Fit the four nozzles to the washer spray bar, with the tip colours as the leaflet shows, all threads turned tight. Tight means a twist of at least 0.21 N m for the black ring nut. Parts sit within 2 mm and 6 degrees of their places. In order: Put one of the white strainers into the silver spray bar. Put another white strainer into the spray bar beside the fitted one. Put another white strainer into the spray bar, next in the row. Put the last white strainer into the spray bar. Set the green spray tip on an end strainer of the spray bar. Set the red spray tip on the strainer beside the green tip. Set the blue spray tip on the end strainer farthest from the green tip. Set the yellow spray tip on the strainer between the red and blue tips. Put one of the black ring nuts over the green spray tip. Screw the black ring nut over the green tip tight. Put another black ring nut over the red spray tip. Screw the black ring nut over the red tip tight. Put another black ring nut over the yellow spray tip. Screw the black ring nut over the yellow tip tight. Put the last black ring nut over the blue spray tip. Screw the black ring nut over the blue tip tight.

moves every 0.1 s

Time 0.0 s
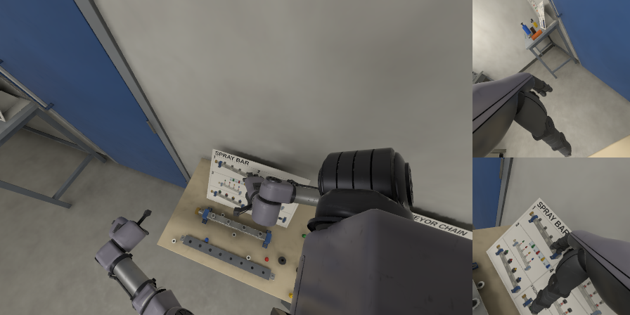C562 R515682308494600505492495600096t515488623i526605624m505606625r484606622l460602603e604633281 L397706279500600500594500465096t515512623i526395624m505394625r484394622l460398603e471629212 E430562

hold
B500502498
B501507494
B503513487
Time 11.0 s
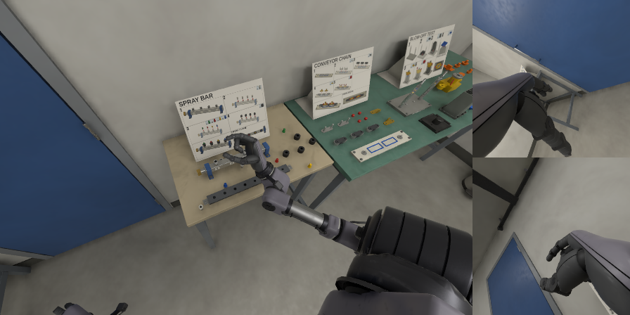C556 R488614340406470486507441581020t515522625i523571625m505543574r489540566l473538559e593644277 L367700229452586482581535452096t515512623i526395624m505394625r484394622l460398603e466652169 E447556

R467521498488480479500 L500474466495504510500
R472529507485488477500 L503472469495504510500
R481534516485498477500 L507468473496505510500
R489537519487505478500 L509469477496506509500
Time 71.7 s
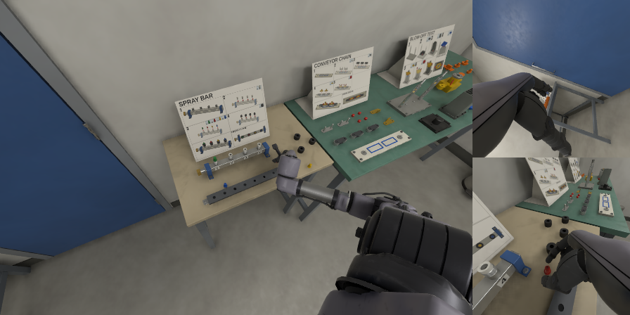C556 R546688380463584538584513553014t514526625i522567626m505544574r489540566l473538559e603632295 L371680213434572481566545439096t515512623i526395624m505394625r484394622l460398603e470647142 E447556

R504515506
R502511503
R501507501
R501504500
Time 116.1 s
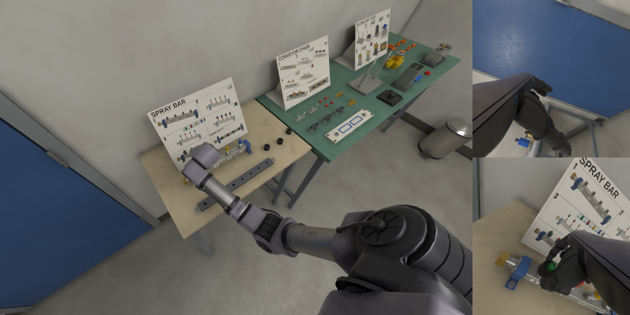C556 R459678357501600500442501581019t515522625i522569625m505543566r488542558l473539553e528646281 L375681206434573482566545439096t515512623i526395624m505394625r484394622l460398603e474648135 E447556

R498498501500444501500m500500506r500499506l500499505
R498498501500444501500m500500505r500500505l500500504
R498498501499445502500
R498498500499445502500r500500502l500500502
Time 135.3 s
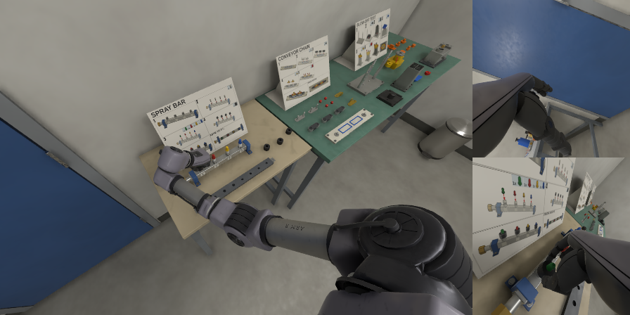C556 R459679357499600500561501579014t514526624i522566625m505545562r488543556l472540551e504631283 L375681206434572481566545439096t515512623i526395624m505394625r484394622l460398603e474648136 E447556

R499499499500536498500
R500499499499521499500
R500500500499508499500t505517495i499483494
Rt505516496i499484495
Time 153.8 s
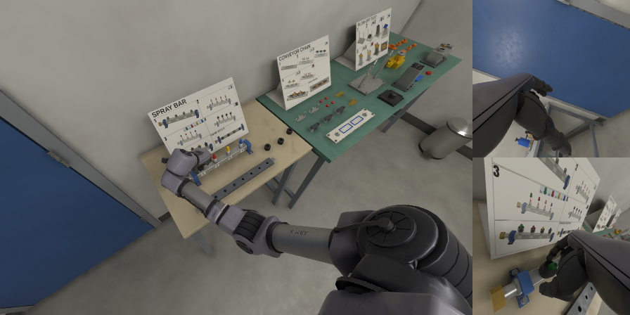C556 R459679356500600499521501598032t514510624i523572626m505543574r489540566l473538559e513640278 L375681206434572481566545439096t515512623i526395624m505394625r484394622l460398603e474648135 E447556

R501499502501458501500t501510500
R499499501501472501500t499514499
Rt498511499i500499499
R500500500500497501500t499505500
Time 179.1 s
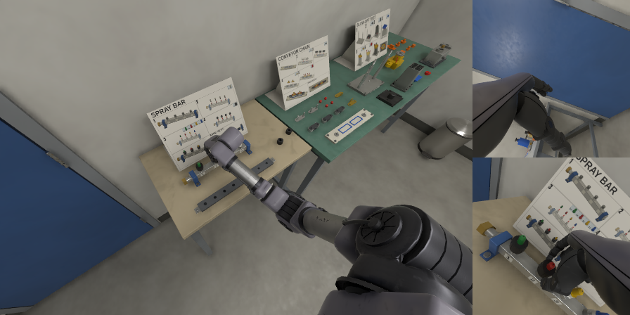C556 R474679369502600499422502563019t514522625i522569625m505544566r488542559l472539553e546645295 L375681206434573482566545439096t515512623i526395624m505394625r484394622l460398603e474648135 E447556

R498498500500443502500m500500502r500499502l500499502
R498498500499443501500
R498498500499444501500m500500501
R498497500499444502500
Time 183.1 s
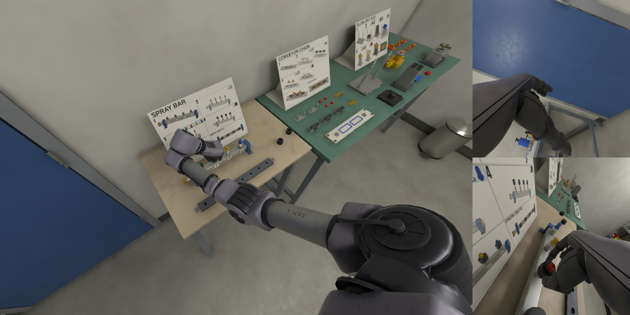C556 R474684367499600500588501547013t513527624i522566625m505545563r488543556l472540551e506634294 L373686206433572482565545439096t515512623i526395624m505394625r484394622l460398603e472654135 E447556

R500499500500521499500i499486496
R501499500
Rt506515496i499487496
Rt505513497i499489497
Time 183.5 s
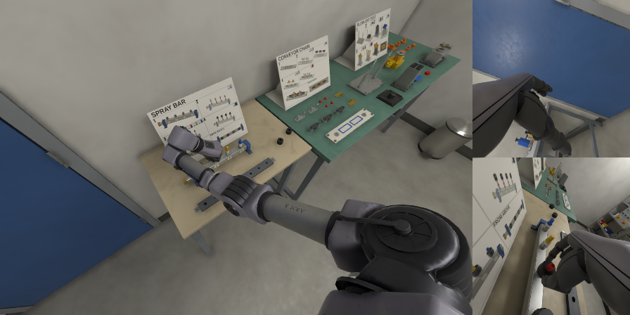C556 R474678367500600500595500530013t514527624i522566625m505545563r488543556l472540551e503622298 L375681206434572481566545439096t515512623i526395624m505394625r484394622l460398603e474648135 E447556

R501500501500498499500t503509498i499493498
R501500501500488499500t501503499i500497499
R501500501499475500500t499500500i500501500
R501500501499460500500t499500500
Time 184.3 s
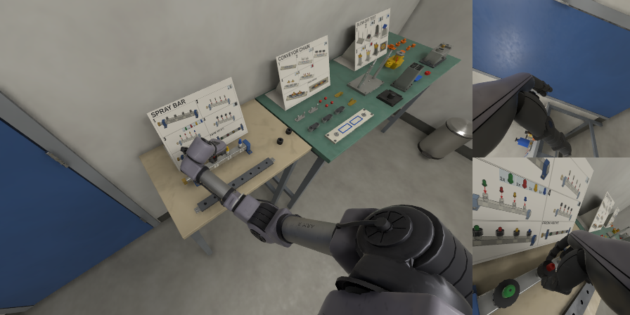C556 R474678368500600499532501595017t514524625i522569625m505545563r488543556l472540551e522642286 L375681206434573481566545439096t515512623i526395624m505394625r484394622l460398603e474648135 E447556

R500499502501444500500i500501500
R500500501500445501500
R499500501499445501500t501499500m500499504r500499504l500499503
R499500501500444501500t501500500m500498507r500497506l501498505
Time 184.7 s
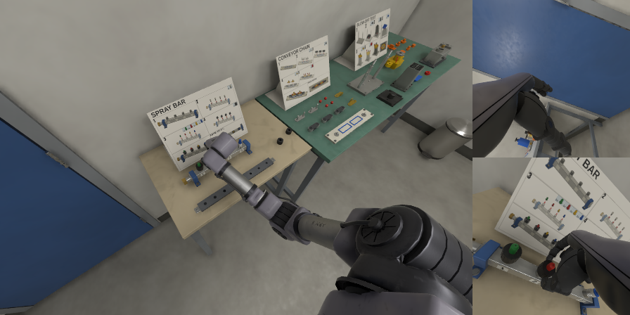C556 R474678369501600500444501583019t514523625i522570625m505544565r488542557l472539552e539647289 L375681206434573482566545439096t515512623i526395624m505394625r484394622l460398603e474648135 E447556

R498499501500443501500m500498508r500498508l501498506
R499500501499443501500m500500506l500499505
R498499501498444501500m500501505r500500504l500500504
R498499500498445501500
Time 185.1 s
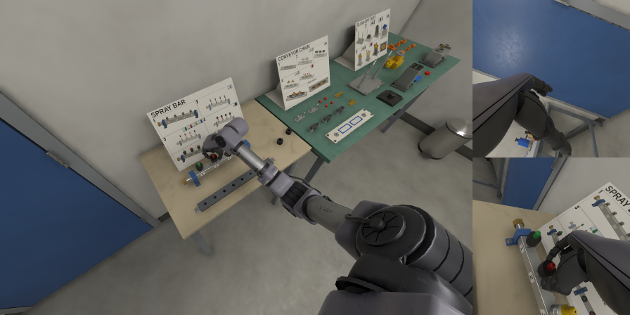C556 R474678369502600500403501525019t514523625i522570625m505543572r489540564l473538558e548641303 L375681206434573482566545439096t515512623i526395624m505394625r484394622l460398603e474648135 E447556

R498499500499445501500r500500502
R499499500499446501500
R499499500499446500500
R498499500498452500500
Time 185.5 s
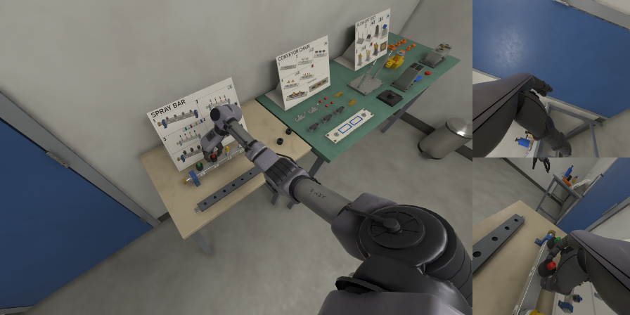C556 R474678369501600501415501448019t514523625i523570626m505544574r489540566l473538559e535627316 L375681206434572481566545439096t515512623i526395624m505394625r484394622l460398603e474648135 E447556

R498498498498462500500
R500498497499477500500
hold
R501500499500498499500
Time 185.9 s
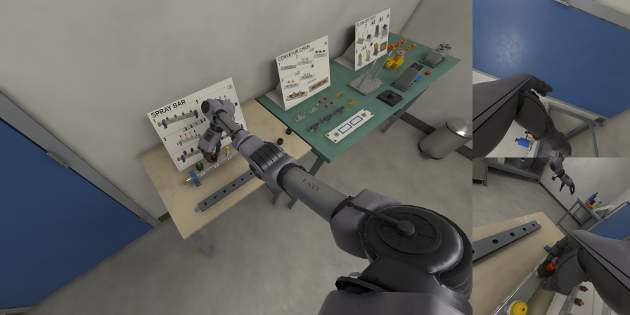C556 R473684367500600500438500421019t514523625i523570626m505544574r489540566l473538559e521620320 L374687206434572482566545439096t515512623i526395624m505394625r484394622l460398603e472654135 E447556

hold
hold
R499500500500505500500t501503500i500499500
R500500500500511500500t501505500i500495500
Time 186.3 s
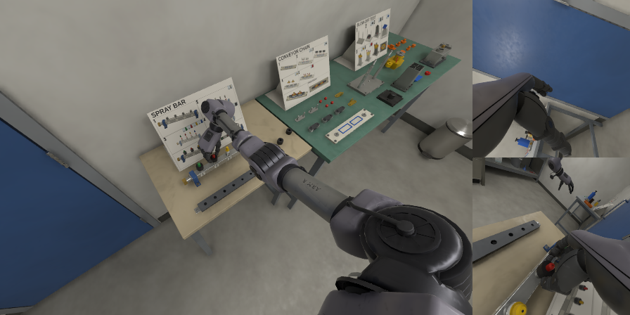C556 R472684368500600500435500424017t515524625i522569626m505544574r489540566l473538559e522621319 L373687206434572482566545439096t515512623i526395624m505394625r484394622l460398603e472654135 E447556

R501501500500519500500t501509498i499492498r500500499
R500501500500527500500t502519495i499483495m500500497r500500497l500500498
R501501500500539500500t502519494i499482494
R501500501500548501500t503520494m500500497r500500497l500500497
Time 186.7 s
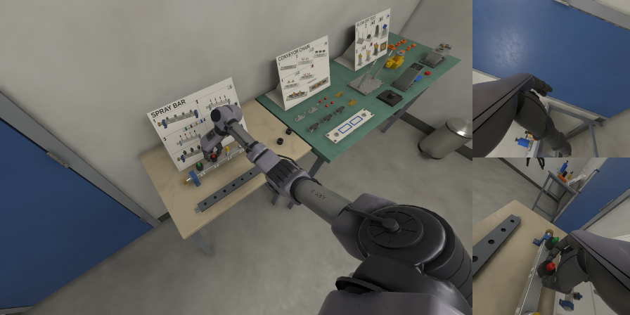C556 R473678369501600500408501461012t513528624i522566625m505544571r489540563l473538558e536628315 L375681206434573482566545439096t515512623i526395624m505394625r484394622l460398603e474648135 E447556

R501500500500553501500i498482494m500500497r500500497
R501500500500554501500t504518495m500500497l500500498
R500500500500553501500t504517495i498483494m500500497r500500497l500500498
R500500500501555500500t505516496i499484495m500500497r500501497l500500498
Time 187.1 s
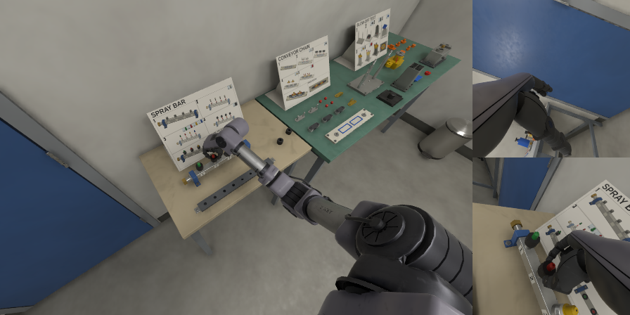C556 R474678369500600499408501538012t513528624i522566625m505544568r489540560l473538555e549641303 L375681206434573481566545439096t515512623i526395624m505394625r484394622l460398603e474648135 E447556

R501500500501554500500i499485496m500500497l500501498
R501500500501555500500t505515496i499486496m500500497r500501497l500501498
R500500500501554499500t504514496i499487496m500500497l500501498
R500500500501555498500t503512497i499488496m500501498r500501498l500501498
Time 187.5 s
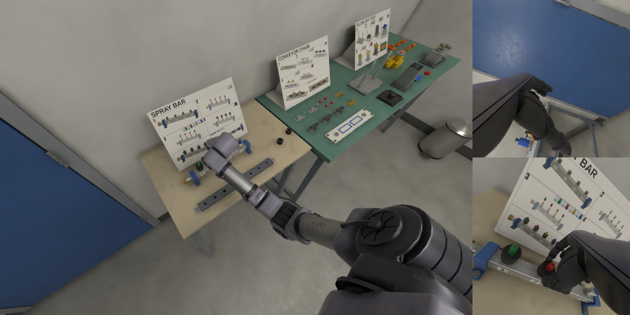C556 R474678368499600499464501593013t514527624i522566625m505544564r488542557l473539552e540647289 L375681206434572481566545439096t515512623i526395624m505394625r484394622l460398603e474648136 E447556

R500500499501554498500t503511497m500501498
R500500499500553499500i499489497r500501499l500501499
R499500499500553499500t503513497
R499500499500554498500t503514496i499487496
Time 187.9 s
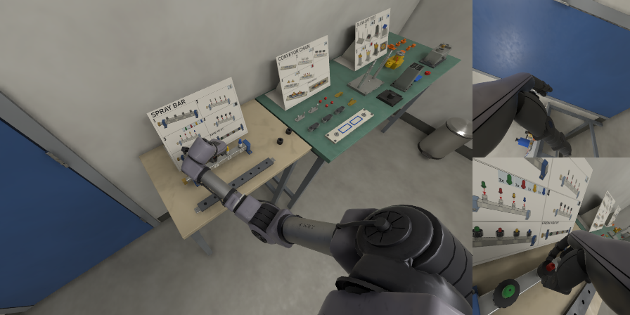C556 R475678368498600499532501595014t515527624i522566625m505545563r488543556l472540551e523643286 L375681206434572481566545439096t515512623i526395624m505394625r484394622l460398603e474648136 E447556

R499500499500554498500t503516496
R499500499500554498500i499487496
R499499499499546498500
R500499500499537498500
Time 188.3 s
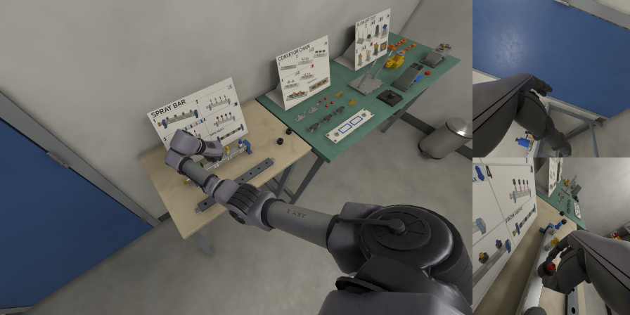C556 R473684367499600500591501541013t513527624i522566625m505545563r488543556l472540551e506634294 L374687206433572482565545439096t515512623i526395624m505394625r484394622l460398603e472654135 E447556

R500499500499522499500
hold
hold
Rt505515496
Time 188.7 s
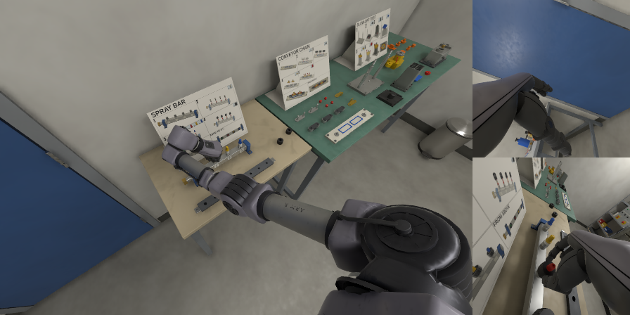C556 R474678367500600500596500529013t514527624i522566625m505545563r488543556l472540551e503621299 L375681206434572481566545439096t515512623i526395624m505394625r484394622l460398603e474648135 E447556

hold
hold
R501499500
hold
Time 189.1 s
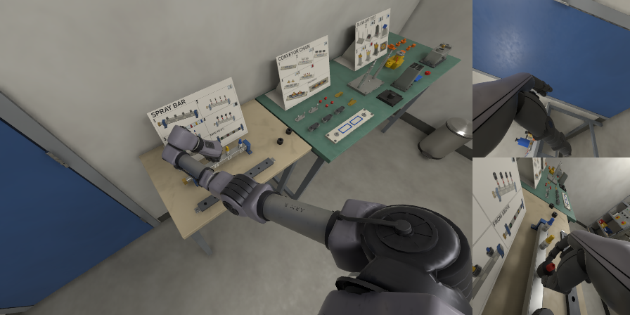C556 R474678367500600500595500530013t515527624i522566625m505545563r488543556l472540551e503621299 L375681206434572481566545439096t515512623i526395624m505394625r484394622l460398603e474648135 E447556

hold
R501499500500488499500t503511497i499490497
R501499501500473499500t501504499i500497499
R502500501500460500500t499500500i500501500
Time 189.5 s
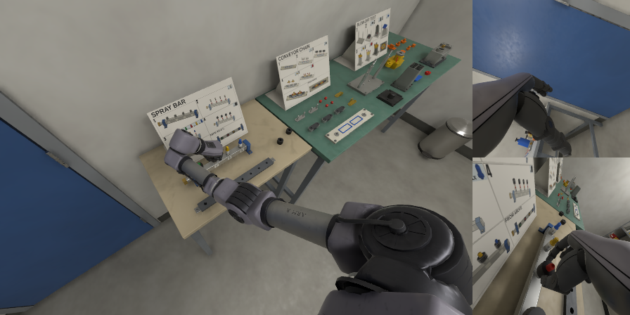C556 R474678367501600499584500554015t516526624i522566625m505545563r488543556l472540551e506627295 L375681206434572481566545439096t515512623i526395624m505394625r484394622l460398603e474648135 E447556

R501500502500451501500t499500500
R501500501500447500500t499500500i500501500
R501501501500444500500t499500500i500501500
R501501501500445501500t500500499
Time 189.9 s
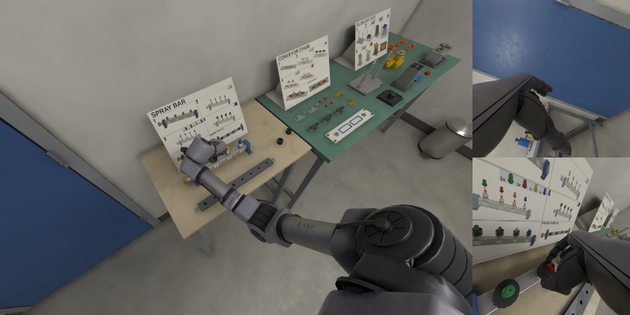C556 R475678368501600499521501598017t515524624i522568625m505545563r488543556l472540551e522642286 L375681206434573481566545439096t515512623i526395624m505394625r484394622l460398603e474648135 E447556

R500500501500444501500i500501500
R500500501500445501500
R499501501500445501500
R498501501499445501500
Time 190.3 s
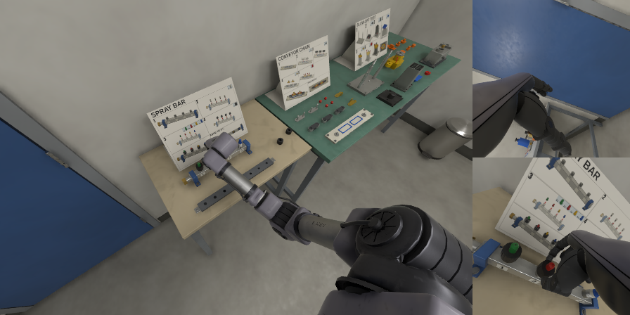C556 R475678369502600500443501582018t515524624i522569625m505545563r488543556l472540551e539647289 L375681206434573482566545439096t515512623i526395624m505394625r484394622l460398603e474648135 E447556

R498500501499445501500
R498499500499446501500t500500501
R498500500498445501500
R499500500497446501500t500499500m500500501r500500501l500500501
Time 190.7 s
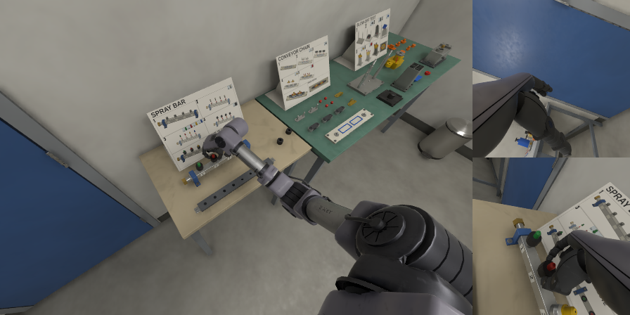C556 R474678369502600501401502515018t515524624i522569625m505545563r488543556l472540551e548641303 L375681206434572481566545439096t515512623i526395624m505394625r484394622l460398603e474648135 E447556

R499499500498445501500t500499500m500499502r500499502l500499502
R499499500498445501500
R498500499498447500500
R498499499498452500500
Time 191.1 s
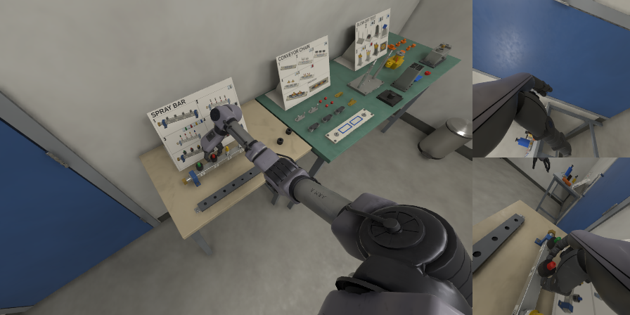C556 R473678369501600501420501441019t515523624i523570625m505544565r488542557l472539553e535627316 L375681206434572481566545439096t515512623i526395624m505394625r484394622l460398603e474648135 E447556

R499498498498462500500i500498500
R500498497498478500500
R500499497499492499500
hold
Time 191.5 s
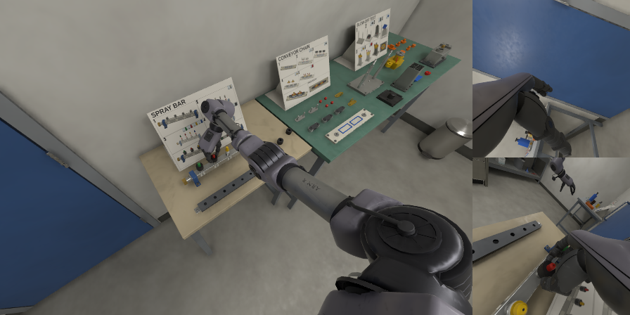C556 R473684367500600500439500421018t515523624i522568625m505544565r488542557l472539553e521620320 L374687206434572482566545439096t515512623i526395624m505394625r484394622l460398603e472654135 E447556

hold
Ri500501500
hold
hold
R499500499m500500505r500499504l500499503
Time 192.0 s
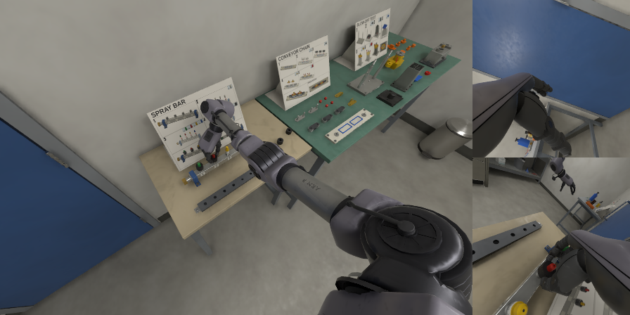C556 R473678368501600500439500421018t515523624i522569625m505544565r488542558l472539553e521614321 L375681206434572481566545439096t515512623i526395624m505394625r484394622l460398603e474648135 E447556

Rm500500506r500499505l500499504
Rm500500506r500499506l500499504
R500501500m500500504l500499503
hold
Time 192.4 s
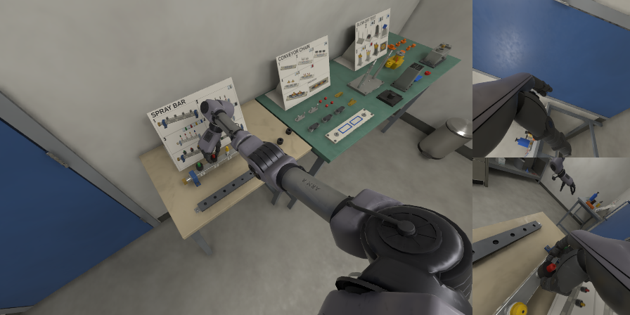C556 R473678368501600500439500421018t515523624i522569625m505543572r489540564l473538558e521614321 L375681206434572481566545439096t515512623i526395624m505394625r484394622l460398603e474648135 E447556

R500500500500503500500t500503500i500497500m500500503r500500503l500500502
R500500501500507500500r500500502l500500501
R501501501500514500500t501515497i499487497m500500499r500500499l500500499
R500500501500522501500t502525492i498477491m500500497r500500497l500500497
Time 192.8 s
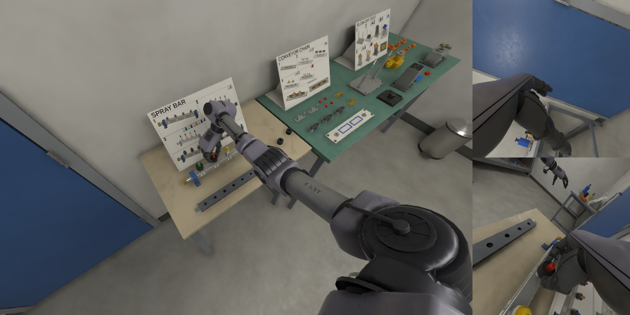C556 R473684367501600500427501432013t514526624i522566625m505544573r489540565l473538558e525624318 L373687206434573482566545439096t515512623i526395624m505394625r484394622l460398603e472654135 E447556

R501501500500532501500t503525492i498477491
R501500501500544500500i498477491m500500497r500500497l500500498
R501500501500550500500t506521494i499479493m500500497r500500497l500500498
R501500501501553501500t506520494i498481493m500500497l500500498
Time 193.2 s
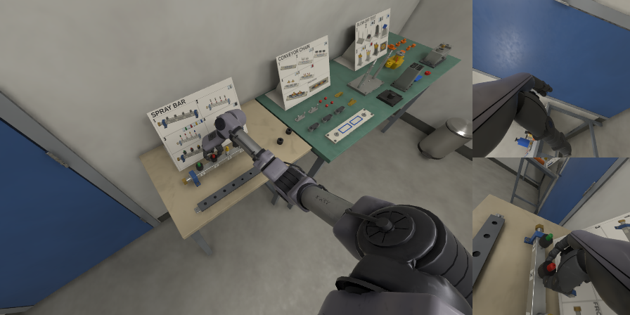C556 R473678368501600499402501479012t512527624i522565625m505544569r489540561l473538556e543634312 L375681206434573482566545439096t515512623i526395624m505394625r484394622l460398603e474648135 E447556

R501500500501555501500t506518495i499483494m500500497r500500497l500500498
R501500500501553501500t506515496i499485495m500500497l500501498
R501500500501553500500t505513497i499487496m500500497r500501497l500501498
R501500500500554500500t505511498i499488497m500500497l500501498
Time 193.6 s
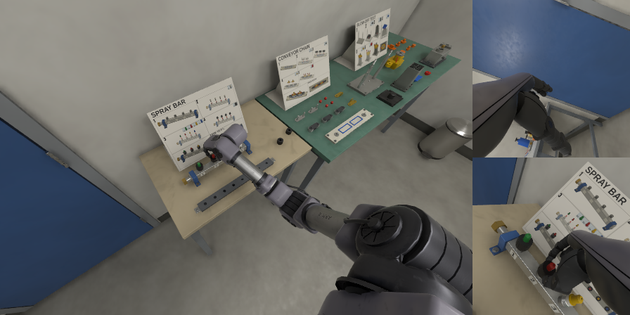C556 R474678369500600499417500556012t514527624i522566625m505544566r488541558l473538553e547645297 L375681206434573481566545439096t515512623i526395624m505394625r484394622l460398603e474648135 E447556

R501501499500554500500i499489497r500501498l500501498
R501501499501554499500t504510498m500501498r500501499
R500500499501554498500t503509498i499490497r500501499l500501499
R500501499500554498500t502508498i499491497m500501499r500501499
